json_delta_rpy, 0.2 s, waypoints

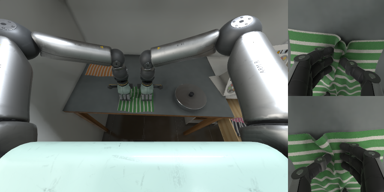R 477 -17 797, -1 0 -100, -100 0 1, 15, tips 0 -18 144, 23 16 146, 0 15 145, -23 17 145. L 476 121 798, -3 0 -100, 100 0 -3, 13, tips 0 17 143, 23 -14 146, 0 -13 146, -23 -14 146. Base. Head 0 58. Camera 124 1 1374, 53 0 -85, 0 -100 0

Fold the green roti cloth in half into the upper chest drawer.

{"right": {"position": {"x": -6.1, "y": 0.4, "z": -1.8}, "rotation": {"roll": 0.0, "pitch": 0.4, "yaw": 0.1}, "grip": 0.09, "thumb": {"thumb_x": 0.0, "thumb_y": 2.9, "thumb_z": -0.8}, "index": {"index_x": 0.0, "index_y": -1.0, "index_z": 0.4}, "middle": {"middle_x": 0.0, "middle_y": -0.7, "middle_z": -0.3}, "ring": {"ring_x": 0.0, "ring_y": -2.1, "ring_z": 0.4}}, "left": {"position": {"x": -4.0, "y": 0.4, "z": -0.9}, "rotation": {"roll": 0.0, "pitch": 0.1, "yaw": 0.0}, "grip": 0.07, "thumb": {"thumb_x": 0.0, "thumb_y": -3.0, "thumb_z": 0.0}, "index": {"index_x": 0.0, "index_y": 2.0, "index_z": 0.0}, "middle": {"middle_x": 0.0, "middle_y": 2.0, "middle_z": 0.0}, "ring": {"ring_x": 0.0, "ring_y": 2.0, "ring_z": 0.0}}, "base": {"forward": 0.0, "left": 0.1, "turn_left": 0.0}, "head": {"pan": 0.1, "tilt": 0.0}}
